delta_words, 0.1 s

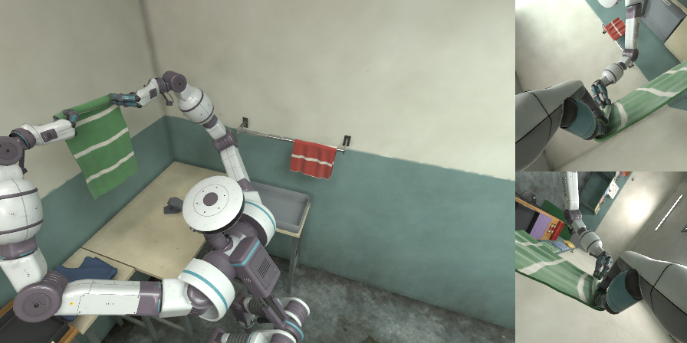R -562 449 1086, -99 0 -15, 15 0 -99, 0, tips 19 48 153, 30 62 155, 3 63 155. L -669 447 912, -31 -1 95, -95 0 -31, 0, tips 19 -50 154, 30 -64 155, 5 -65 155. Base. Camera 2093, 0 59 80, 100 -1 0

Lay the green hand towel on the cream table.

R right 2 away 3 tipaway 0t507536483i498475488m504487493 L left 1 near 1 tipaway 0t508462482i498527487m502513493 B500499511
